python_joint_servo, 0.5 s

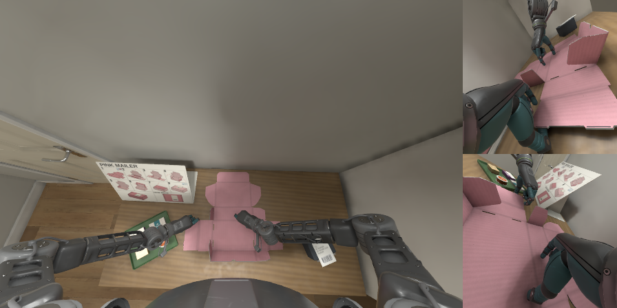R joints 28 39 -110 97 -28 -32 75, 186 -64 16, -1 1 -100, 56 83 1, 48, tips 13 4 124, 14 90 125, 6 43 73, -10 40 65. L joints 19 58 -104 92 -109 -20 141, 169 221 9, 8 -14 -99, -47 87 -16, 29, tips 16 -16 107, 16 -77 108, 6 -44 74, -10 -40 66. Torso joints 711. Base. Head 0 69. Camera 216 0 949, 36 0 -93, 0 -100 0
right.servo_j([0.489, 0.674, -1.928, 1.702, -0.489, -0.557, 1.306])
right.gripper.move(0.048)
right.move_thumb(0.013, 0.004, 0.124)
right.move_index(0.014, 0.090, 0.125)
right.move_middle(0.006, 0.043, 0.073)
right.move_ring(-0.010, 0.040, 0.065)
left.servo_j([0.334, 1.020, -1.809, 1.600, -1.905, -0.350, 2.469])
left.gripper.move(0.029)
left.move_thumb(0.016, -0.016, 0.107)
left.move_index(0.016, -0.077, 0.108)
left.move_middle(0.006, -0.044, 0.074)
left.move_ring(-0.010, -0.040, 0.066)
torso.move(0.711)
base.move(0.000, 0.000, 0.000)
head.move(-0.002, 1.200)

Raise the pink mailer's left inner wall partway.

right.servo_j([0.475, 0.655, -1.929, 1.656, -0.491, -0.551, 1.313])
right.move_thumb(0.015, 0.004, 0.124)
right.move_index(0.015, 0.092, 0.126)
left.servo_j([0.275, 1.130, -1.671, 1.946, -1.099, -0.265, 1.599])
left.gripper.move(0.028)
left.move_index(0.016, -0.078, 0.108)
torso.move(0.710)
head.move(-0.001, 1.200)
